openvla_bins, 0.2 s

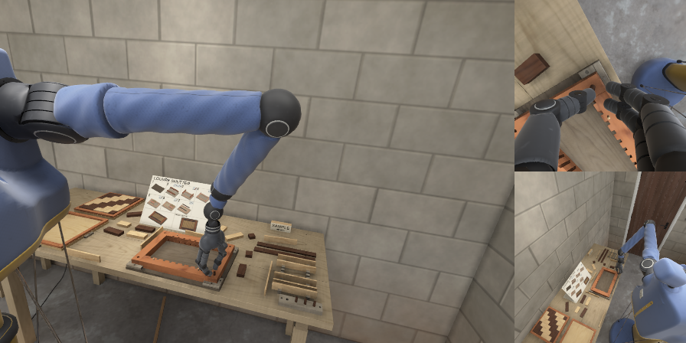R -193 406 1001, -8 96 28, -71 14 -69, 14, tips 0 -19 177, 15 18 178, -15 17 178. Base. Camera 790, 9 -95 -29

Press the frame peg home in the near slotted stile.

127 130 124 129 128 130 23 128 128 128 128 128 128 128 128 128 128 128 128
